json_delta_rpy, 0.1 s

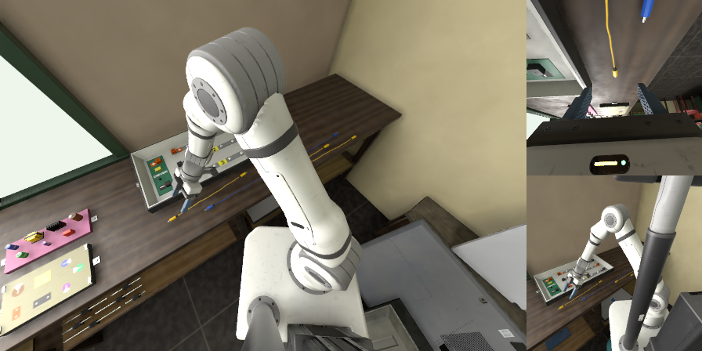R 246 476 82, -40 48 -78, -76 -65 0, 74. Camera -7 153 686, 53 2 -85, 4 -100 0

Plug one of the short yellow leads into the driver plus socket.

{"arm": {"position": {"x": -0.4, "y": -0.3, "z": -0.8}, "grip": 0.35}}
